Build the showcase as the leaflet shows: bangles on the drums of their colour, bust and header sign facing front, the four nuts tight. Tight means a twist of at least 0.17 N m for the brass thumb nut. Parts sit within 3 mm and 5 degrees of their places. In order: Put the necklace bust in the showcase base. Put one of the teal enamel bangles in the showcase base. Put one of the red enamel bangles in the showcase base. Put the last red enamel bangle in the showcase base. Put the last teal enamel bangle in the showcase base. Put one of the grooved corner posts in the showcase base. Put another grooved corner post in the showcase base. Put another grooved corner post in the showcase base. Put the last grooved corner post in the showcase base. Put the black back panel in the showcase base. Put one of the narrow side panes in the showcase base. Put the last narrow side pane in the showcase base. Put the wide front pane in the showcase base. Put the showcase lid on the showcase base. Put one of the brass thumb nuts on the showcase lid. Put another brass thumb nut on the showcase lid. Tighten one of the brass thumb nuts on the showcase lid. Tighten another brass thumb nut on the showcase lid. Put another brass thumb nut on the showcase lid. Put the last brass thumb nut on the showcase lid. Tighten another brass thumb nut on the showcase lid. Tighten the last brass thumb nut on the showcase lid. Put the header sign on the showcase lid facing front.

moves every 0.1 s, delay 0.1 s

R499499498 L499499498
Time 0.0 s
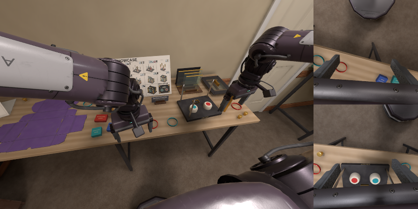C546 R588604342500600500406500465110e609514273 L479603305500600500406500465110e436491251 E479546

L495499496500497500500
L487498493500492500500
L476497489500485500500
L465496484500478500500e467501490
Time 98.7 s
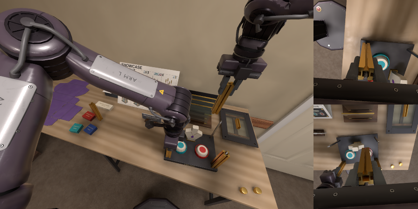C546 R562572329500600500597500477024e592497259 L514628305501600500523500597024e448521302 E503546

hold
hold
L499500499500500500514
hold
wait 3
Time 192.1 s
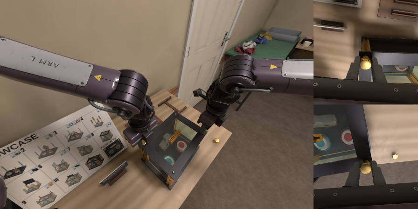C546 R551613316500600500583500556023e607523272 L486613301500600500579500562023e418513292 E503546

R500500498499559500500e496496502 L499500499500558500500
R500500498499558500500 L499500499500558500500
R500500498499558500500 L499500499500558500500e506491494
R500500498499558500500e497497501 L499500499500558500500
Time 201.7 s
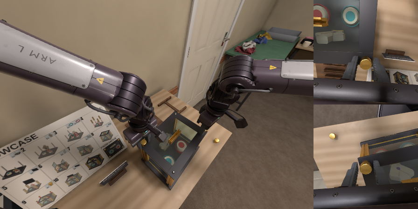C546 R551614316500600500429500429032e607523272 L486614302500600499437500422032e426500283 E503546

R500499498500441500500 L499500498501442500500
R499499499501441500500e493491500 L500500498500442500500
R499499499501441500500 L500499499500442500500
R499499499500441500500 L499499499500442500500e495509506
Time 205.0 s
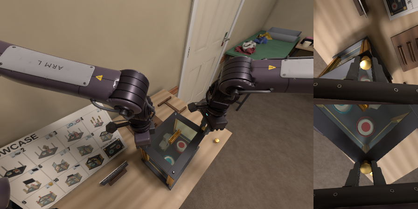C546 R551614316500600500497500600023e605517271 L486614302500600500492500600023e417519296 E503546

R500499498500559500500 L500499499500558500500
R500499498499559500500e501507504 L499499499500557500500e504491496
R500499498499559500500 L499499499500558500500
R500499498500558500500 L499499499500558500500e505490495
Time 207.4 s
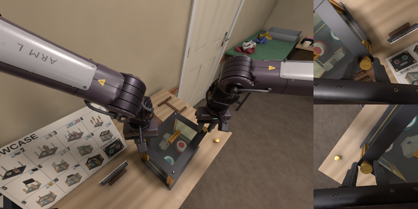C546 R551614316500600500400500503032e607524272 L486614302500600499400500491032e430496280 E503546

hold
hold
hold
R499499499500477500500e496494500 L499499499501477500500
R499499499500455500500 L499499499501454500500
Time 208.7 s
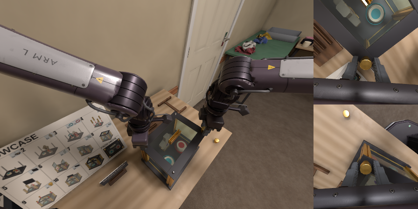C546 R551614316500600499495499400032e605518271 L486614302500600500511500401032e423504287 E503546

R499499499500446500500 L500499498500445501500
R500499499500447500500 L500500499500445501500
R500499499501447500500e499502501 L500500500501446500500e496509506
R499500499501446500500 L499499499501446500500
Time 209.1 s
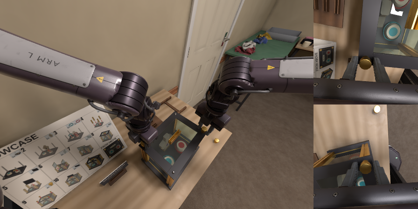C546 R551614316500600500569500428032e604517271 L486614301500600500581500442032e421508290 E503546

R499499498500447500500 L499499498500445500500
R499499498500447500500e498500502 L499499498500445500500e497509505
R499499499500446500500e500503503 L499500499500445500500
R500499500500446500500 L500500499500445500500
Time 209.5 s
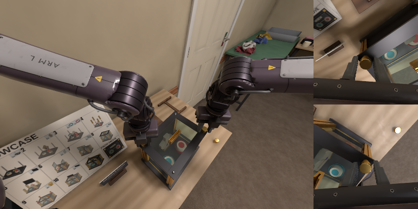C546 R551614316500600500600500501032e605517271 L486614301500600500598500521032e419512292 E503546

R500500499500447500500 L500500499500445500500
R500500499501447500500e500502502 L499499499500445501500e499508504
R499499499501447500500 L499499499500445501500
R499499498500446500500 L500499499500445500500
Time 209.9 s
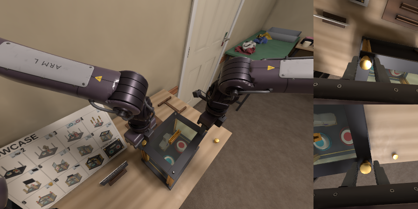C546 R551614316500600500568500573032e605518271 L486614301500600500550500587032e418516294 E503546

R500499498500446500500e499502502 L499500499500445500500e497509504
R499499499500449500484 L499500499500448500484
R500499499500462500500 L500500499500462500500
R500499499500478500500 L500499499500477500500
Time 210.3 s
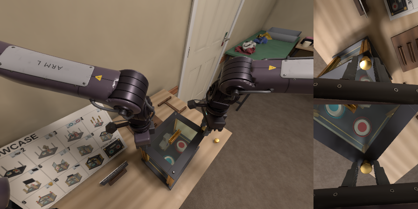C546 R551614316500600500495500600032e605518271 L486614302500600500471500596032e417520296 E503546

R499499499500490500500 L499500498500489500500
hold
hold
R499500498500500500492 L499500499500501500492
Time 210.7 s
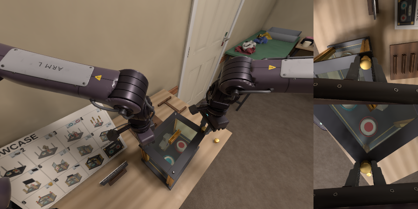C546 R551614316500600500474500597023e604517270 L486614301500600500451500587023e416521296 E503546

hold
hold
R499500498500523500500 L499500499500523500500e503494498
R499500498500546500500 L499500499500547500500
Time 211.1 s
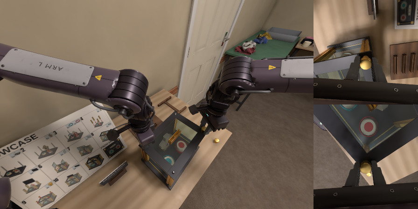C546 R551614316500600500474500597023e604517271 L486614301500600500452500587023e416521296 E503546

R499500498500555500500 L499499499500556500500
R499500499500556500500 L499499499500556500500e504491496
R499499499500555500500 L499499499500556500500
R499499499500555500500e501506504 L499499499500556499500e503491496
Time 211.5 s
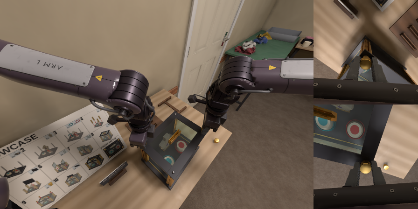C546 R551614316500600500547500588023e606521271 L486614301500600500526500596023e417517294 E503546

R500499499500555500500 L499499499500556499500
R500499499500555500500 L499499499500556500500
R500499499500555500500e501506503 L499499499501557500500e505490494
R500499499500555500500e498499501 L499499499501557500500
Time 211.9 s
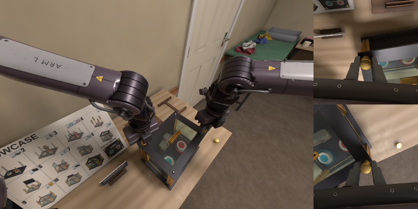C546 R551614316500600500597500524023e608524272 L486614301500600499590500544023e419514293 E503546

R500499499500555500500e497496500 L499499499500556499500
R500499499500555500500 L499499499500556499500
R500499499500555500500e501504502 L499499499500556500500e505491495
R500499499500555500500e499498501 L499499499500556500500
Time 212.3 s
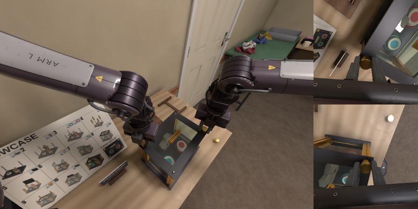C546 R551614316500600500583500445023e607524272 L486614302500600500592500461023e421509290 E503546

R500499499500555500500e498495500 L499499499500556500500
R501499499500555500500 L499499499500557500500
R501499499500555500500 L500499499500557499500e506491493
R501499499500555500500e498499501 L500499499500556499500
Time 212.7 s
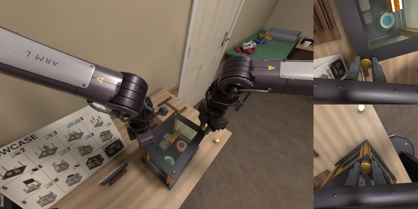C546 R551614316500600500515500401023e608524273 L486614302500600500531500405023e423505288 E503546

R501499498500555499500e497494500 L499499499500556500500
R500499498500555499500 L499499499500556500500
R500499498500555500500e500503502 L500499499500557500500
R500499499500554501500e497496500 L500499498500556500500
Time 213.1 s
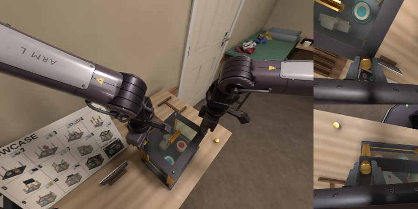C546 R551614316500600500438500422024e607524272 L486614302500600500450500414024e426501284 E503546

R499499499500546500500 L500499498500547500500
R500499500500537500500e498500502 L499499499500537500500
R500500500500527500500 L499499499500527500500
R500500499500519500500 L499499499500519500500
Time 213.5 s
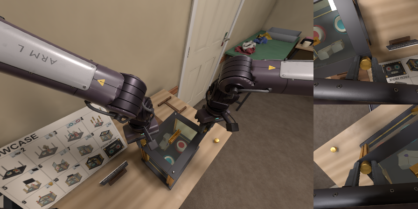C546 R551614316500600500402500478024e607523272 L486614302500600500406500467024e429497281 E503546

R500500499500511500500 L499500499500511500500
hold
hold
R500500499500508500500
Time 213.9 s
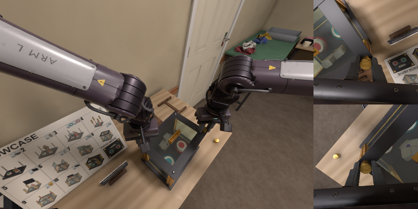C546 R551614316500600500400500496023e608524273 L486614302500600500401500484023e429497281 E503546

R500500499500514500500
R500500499500513500500
R500500499500509499500
hold
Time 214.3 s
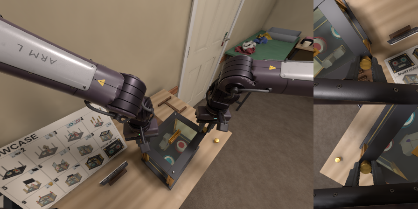C546 R551614316499600500400499510023e608525273 L486614302500600500401500484023e429497281 E503546

hold
R500500499500501500510 L499500499500500500510
R500500499500501500509 L499500499500500500509
hold
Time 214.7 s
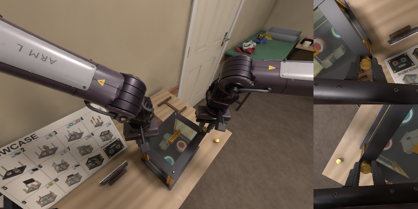C546 R551614316500600500401500514023e608525273 L486614302500600500401500484023e429497281 E503546

hold
L500499499
hold
R499497499500499500500 L499497499
